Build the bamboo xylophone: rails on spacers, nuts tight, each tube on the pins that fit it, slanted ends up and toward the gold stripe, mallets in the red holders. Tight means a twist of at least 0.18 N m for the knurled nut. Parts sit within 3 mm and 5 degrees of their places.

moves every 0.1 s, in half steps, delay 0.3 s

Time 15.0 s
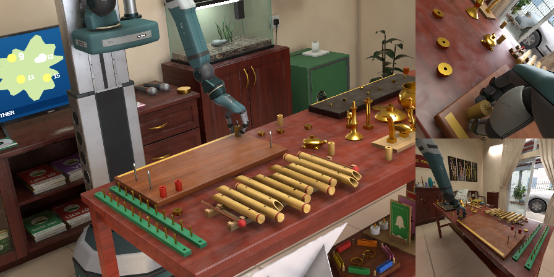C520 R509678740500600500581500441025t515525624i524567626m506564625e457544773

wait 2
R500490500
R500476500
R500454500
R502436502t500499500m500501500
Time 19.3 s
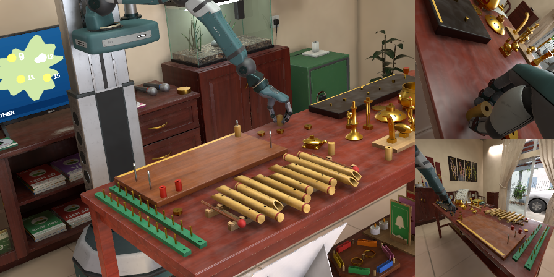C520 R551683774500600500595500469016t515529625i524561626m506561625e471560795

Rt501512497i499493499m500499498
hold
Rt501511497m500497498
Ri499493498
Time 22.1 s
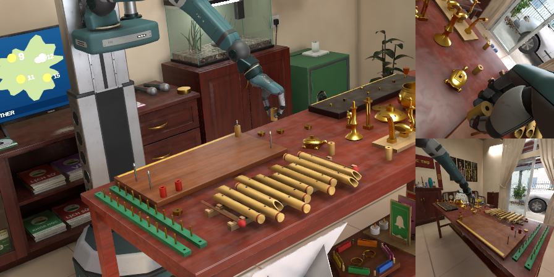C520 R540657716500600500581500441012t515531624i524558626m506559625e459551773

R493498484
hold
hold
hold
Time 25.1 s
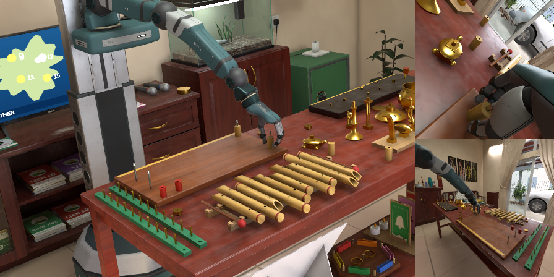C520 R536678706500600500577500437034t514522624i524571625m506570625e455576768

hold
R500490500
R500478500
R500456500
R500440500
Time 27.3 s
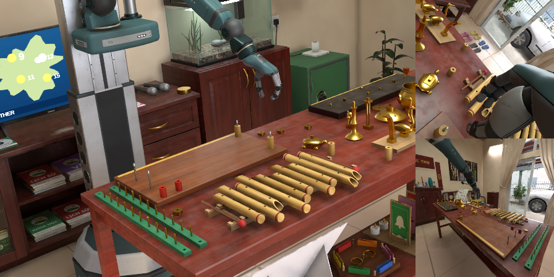C520 R536637706500600500577500437033t515523624i524570626m507571625e453539770

R502500500 B552501523
B559501525
B565502529
B569502531
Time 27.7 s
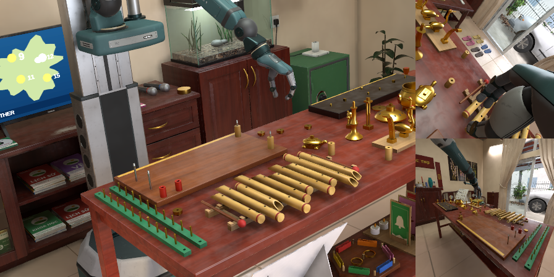C520 R552637701500600500581500441033t515523624i524570626m507571625e468539758

R502502500 B571502532
B572502532
B571502532
B568502531
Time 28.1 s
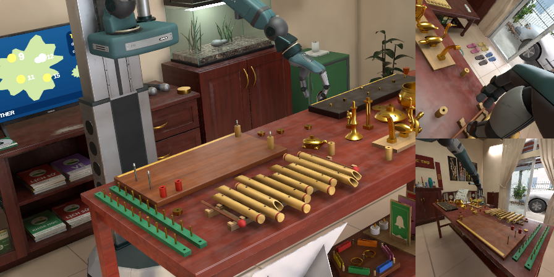C520 R579637694500600500585500448033t515523624i524570626m507571625e491539744

B564502529
B559502526
B552501522
B544501519
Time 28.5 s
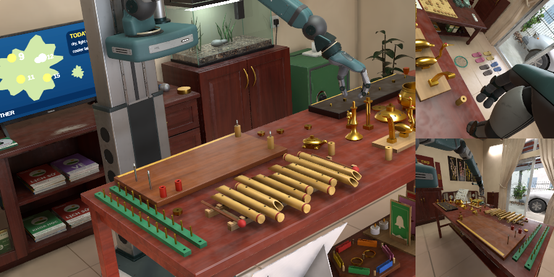C520 R608637689500600500590500456033t515523624i524570626m507571625e515539731

B535501516
R496498500 B525501512
B515500506
hold
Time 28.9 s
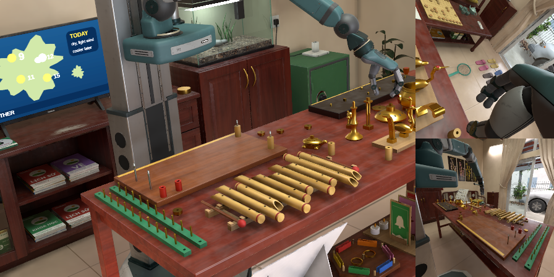C520 R629637687499600500592501462033t515523624i524570626m507571625e532539724

hold
hold
hold
hold
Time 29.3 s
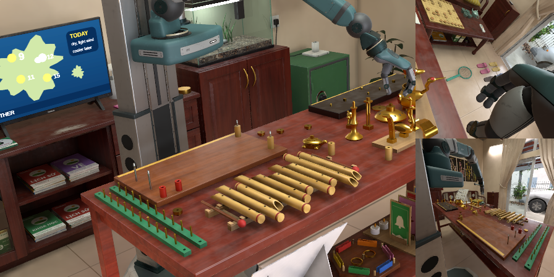C520 R634637686499600500593500463033t515523624i524570626m507571625e535539722

R500500500
hold
hold
hold
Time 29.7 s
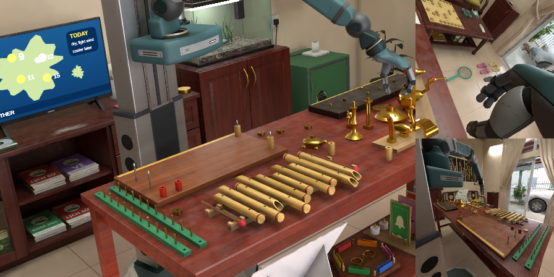C520 R634637687500600500593500463033t515523624i524570626m507571625e535539722

R496508496t500499500i500501500m500501500
R492518492500502500500
R487534481500504500500
R481550473500506500500
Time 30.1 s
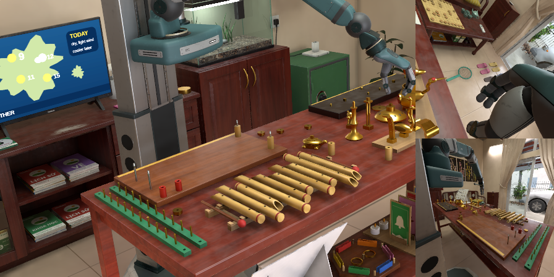C520 R634637687500600500593500463033t515523624i524570626m507571625e535539722

R476568465500506500500
R472582462500508500500
R472590464500508498500
R478592471
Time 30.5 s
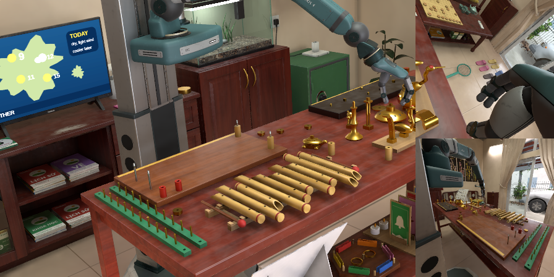C520 R630647682499600500592501460034t515522624i524571626m507572625e536545719

R485584481500502500500
R492572492
R498550498
R500530500
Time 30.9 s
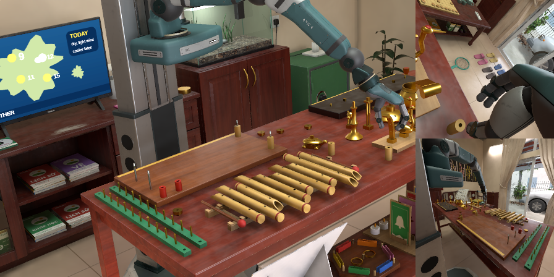C520 R626663676500600500590500457034t515522624i524571626m507572625e536554716

R500512500
hold
hold
hold
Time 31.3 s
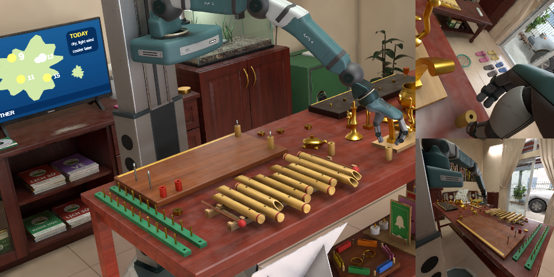C520 R625673676499600500590501456034t515522624i524571626m507572625e536565715

hold
R498510498
R498522500500500498500
R498536500
R498542500
R498538500500500500500
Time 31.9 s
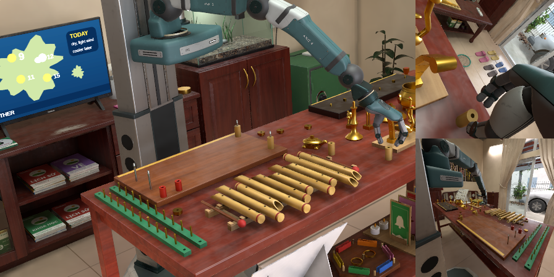C520 R625675676500600500590500456034t515522624i524571626m507572625e536567715

R500528500
R500516500
hold
hold
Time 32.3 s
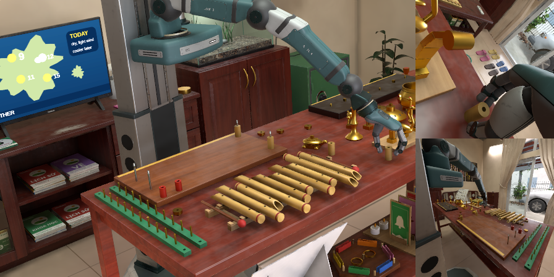C520 R625682676500600500590500456034t515522624i524571626m507572625e535574715

Rt500505500i500494500m500495500
hold
Rt500505500i500494500m500495500
Rt500504500i500494500m500495500
Rt500504500i500494500m500495500
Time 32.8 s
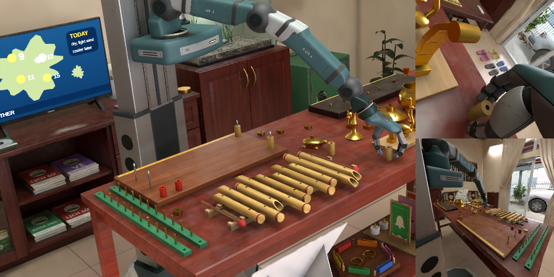C520 R625683676500600500590500456029t515524624i524568626m507569625e535576715

Rt500504500i500494500m500495500
Rt500504500i500493500m500495500
Rt500499500i500499499m500495500
Rt500502500i499496499m500499500
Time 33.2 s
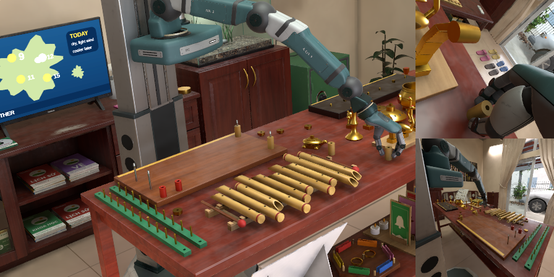C520 R625683676500600500590500456018t515529624i524561626m507563625e535576715

Rt501508498i499495498m499498499
Rt501514496i499493498m499497498
Rt501512497
hold
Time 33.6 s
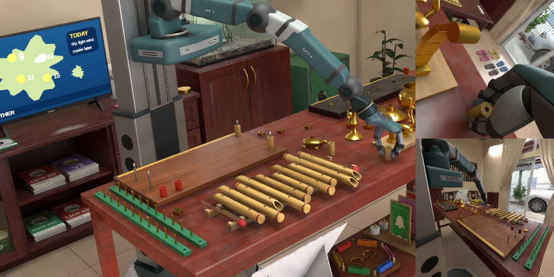C520 R625683676500600500590500456016t515528625i524559626m507560626e535576715

Rm500496498
Rt502511497
hold
Rt502512497i498493498
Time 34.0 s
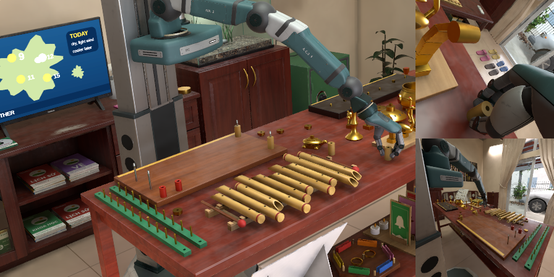C520 R625683676500600500590500456014t514530624i524559626m506560625e535576715

R500498500
R500490500m500495498
R500476500i499492497
R500454500t502513496
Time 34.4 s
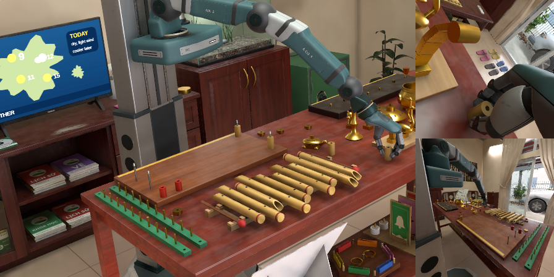C520 R625683676500600500590500456014t515530624i524559626m506560625e535576715

R498434498
R489414487500502500500
R475408475500506500500
R454420455500510500500t502514496i498492497
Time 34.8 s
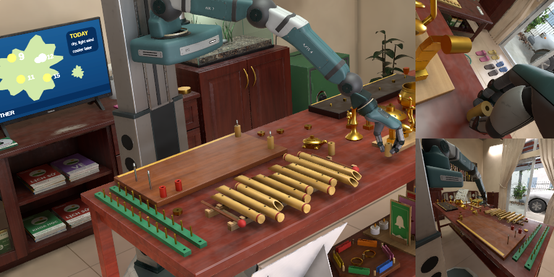C520 R625679676500600500590500456014t515530624i525558626m506560625e536570715

R435444438500514502500
R420470429502516502500
R414486425500518502500
R412494427500518500500
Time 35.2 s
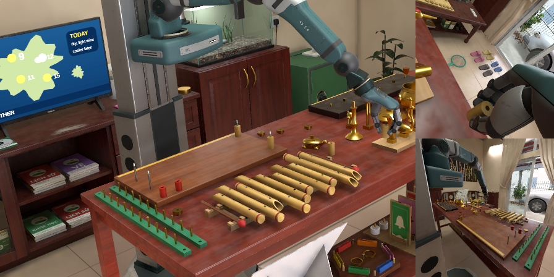C520 R619660669501600499588499452014t515530624i525558626m506560625e532548711

R410498431500518500500
R404500434500518502500
R402500434500518502500
R399500438500518500500
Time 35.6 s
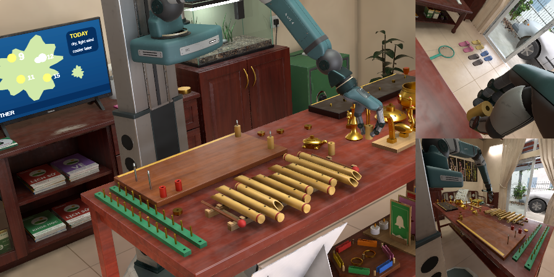C520 R601657655501600500581499441014t515530624i525558626m506560625e525540704

R399500444500518500500
R395500448500518500500
R393500450500520502500
R392500454500520500500
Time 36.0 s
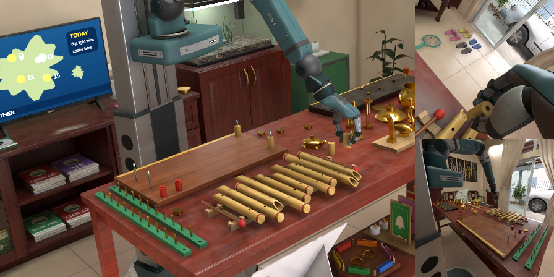C520 R582657642501600500572499431014t515530624i525558626m506560625e517535696

R392500460500520500500
R388500466500520502500
R388500468500520502500
R385500472500520502500
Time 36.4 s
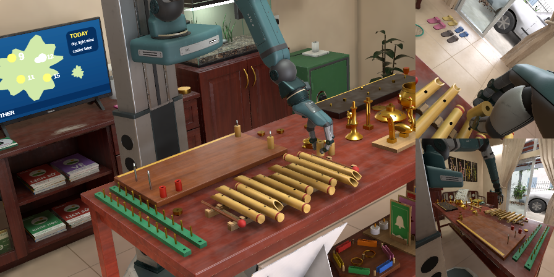C520 R560657633501600500562499422014t515530624i525558626m506560625e507531690

R387500478500520500500
R385500484500520500500
R385500487500522500500
R384500491502522502500t503514496m500494497
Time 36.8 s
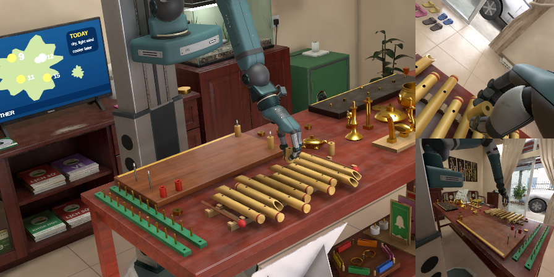C520 R538657627501600499550499414014t515530624i525558626m506560625e497527686

R382502497502522502500
R384500501500522502500
R383500507500522500500
R383500513500522500500
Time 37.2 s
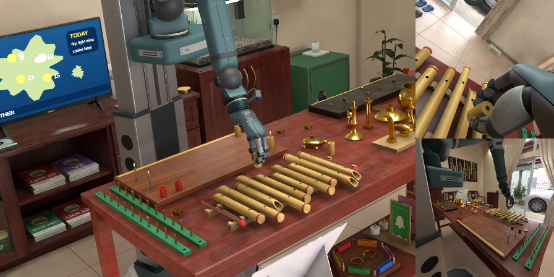C520 R518657625501600500538500408014t515530624i525558626m507560625e489524683

R383500517500522502500
R384500524500524502500
R386500530500524500500
R388500534500524500500
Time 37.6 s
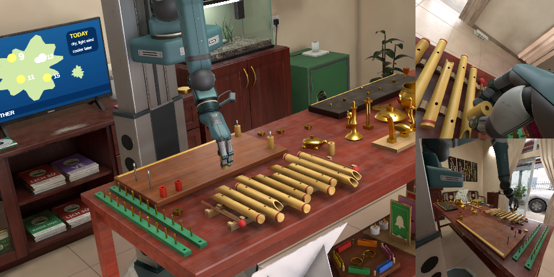C520 R495657626501600500523500403014t515530624i525558626m507559625e477521681

R390500540500524502500
R393500546500524502500
R395502552500526500500
R399502558502526500500
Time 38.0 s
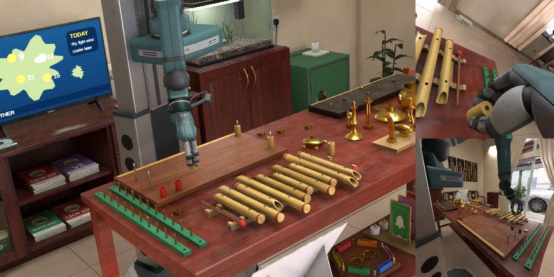C520 R469657633501600499504499400014t515530624i525558626m507559625e461518680

R400500563502526500500
R404500569500526502500
R412500571500526502500
R426500568500524500500
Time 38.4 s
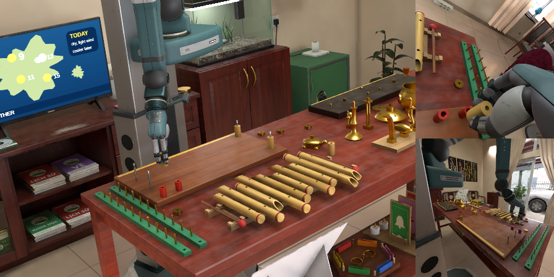C520 R451657642501600499488500401014t515530624i525558626m507559625e451517682

R439500559502522500500
R457500544502514500500
R472500528500508502500
R485500513500504502500i497491497m499495498
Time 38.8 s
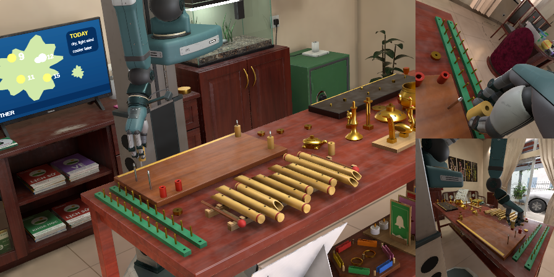C520 R433657657500600499468499405014t515530624i525558626m507559625e436516685

hold
hold
hold
R500508502
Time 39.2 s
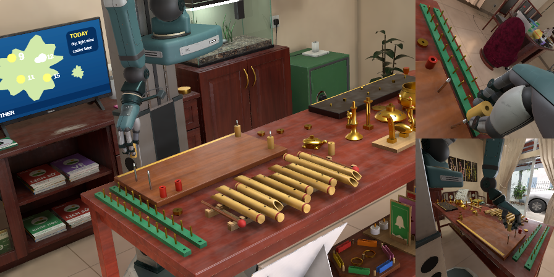C520 R428657662500600500463500407014t515530624i524559626m507559625e433517686

R498514502
R498518500
R500518500
hold
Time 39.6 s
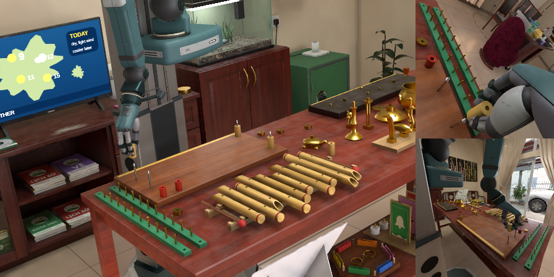C520 R428658663500600500463500407014t515530624i524559626m506559625e433518686

hold
R500500500
hold
R500502500
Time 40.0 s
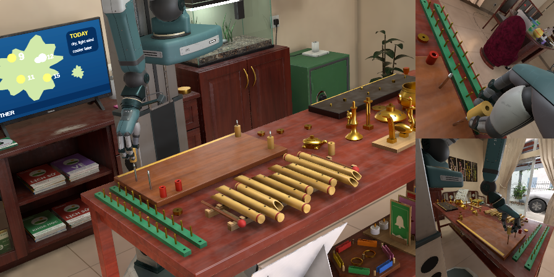C520 R427661663500600500463500407014t515530624i524559626m506559625e432520684

R500508500
R500518500502502498500
R500532500
R498546500500500500500
R500558500
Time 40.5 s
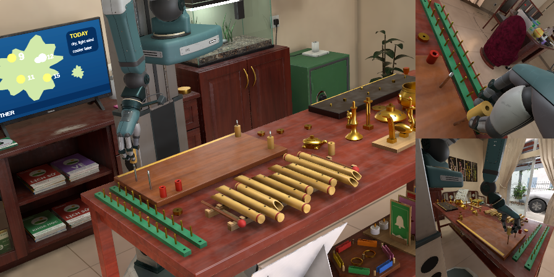C520 R427663663500600500463500407014t515530624i524559626m506559625e432522683

R500560500
R500548500
R500532502
R500514500
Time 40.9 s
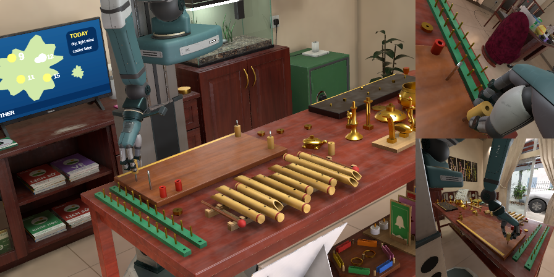C520 R427674662500600500463501407014t515530624i524559626m506559625e430533679

Rt501515496m500496499
R500500500
hold
Rt501511497i499493498m500496498
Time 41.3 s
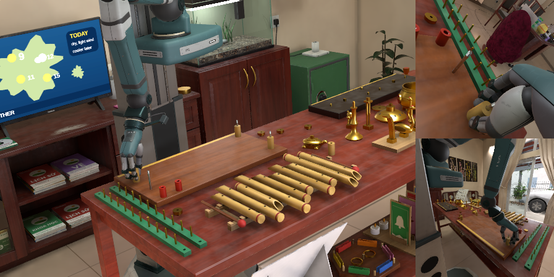C520 R427678663500600500463500407014t515530624i524559626m506559625e429538677

Rt501504499i500498499m500499499
Rt500499500i500501500m500501500
Rt500497500i500503500m500503500
Rt500495500i500505500m500505500
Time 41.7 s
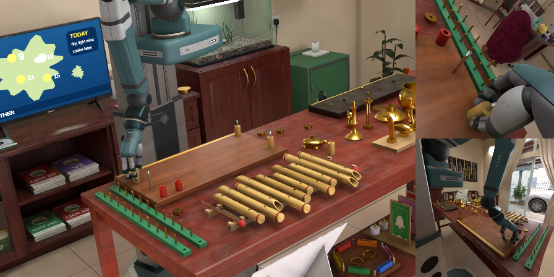C520 R427678663500600500463500407014t514531624i524559626m506560625e429538677

Rt501491500i500512500m500510500
Rt501495500i500509500m500507500
Rt501498500
Rt500501500i500500499
